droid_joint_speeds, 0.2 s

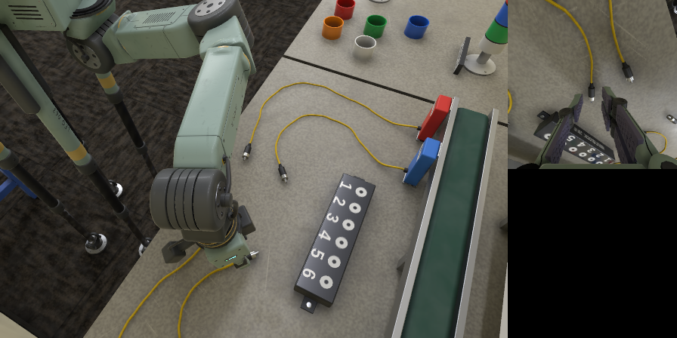R joints 17 111 91 76 77 102 61, 584 -458 62, 15 13 -98, -45 89 5, 32. Torso joints 570. Camera 633 -666 634, -5 55 -83, 100 6 -1

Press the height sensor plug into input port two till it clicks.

[0.03, -0.01, 0.04, 0.00, 0.04, 0.00, -0.01, 0.74, 0.000]
